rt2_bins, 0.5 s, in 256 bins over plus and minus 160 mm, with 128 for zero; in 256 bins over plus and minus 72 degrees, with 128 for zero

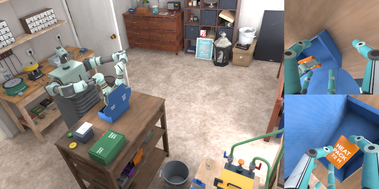R 539 4 958, 48 -1 -88, -88 2 -48, 64, tips 0 -4 144, 49 27 147, -53 29 147. L 506 128 951, 0 -25 -97, 4 97 -24, 114, tips 0 65 147, 56 -32 146, -56 -32 147. Base. Camera 1627 -947 2053, -51 62 -60, 83 55 -13

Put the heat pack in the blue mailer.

0 130 137 73 128 128 128 166 128 128 128 128 128 128 128 128 128 128 128 128 128 128 128 51 128 128 128 128 128 128 128 128 128 128 128 128
